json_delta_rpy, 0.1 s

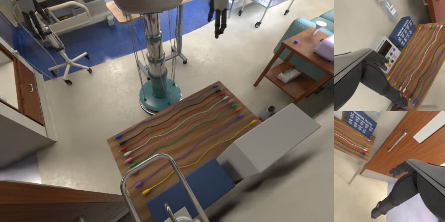R 293 -470 1209, 0 0 -100, 100 0 0, 96, tips 15 -12 123, 21 106 124, 4 106 125. L 421 232 1206, 0 0 -100, -100 0 0, 93, tips 15 12 123, 19 -106 124, 4 -86 123. Base. Camera 1005 -40 1582, -50 5 -86, 15 99 -3

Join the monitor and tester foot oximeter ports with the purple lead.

{"left": {"grip": 0.75, "middle": {"middle_x": 0.8, "middle_y": 2.6, "middle_z": -8.1}}}
